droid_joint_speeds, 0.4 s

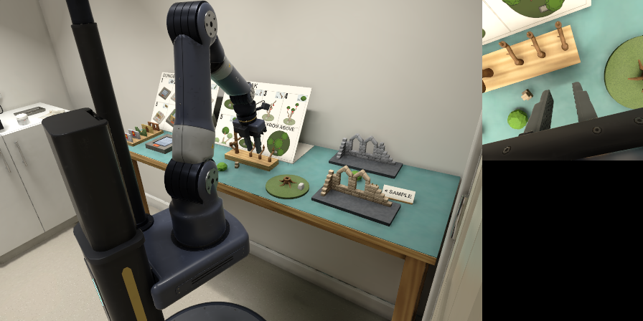R joints -28 20 107 -5 41 19, 412 175 100, 21 4 -98, 23 -97 1, 30. Torso joints 461. Base. Camera -256 -647 598, 53 72 -46, 78 -62 -7

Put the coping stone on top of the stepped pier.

[-0.41, 0.26, 0.00, 0.07, -0.38, -0.38, 0.72, 0.000, 0.000, 0.000, 0.000]
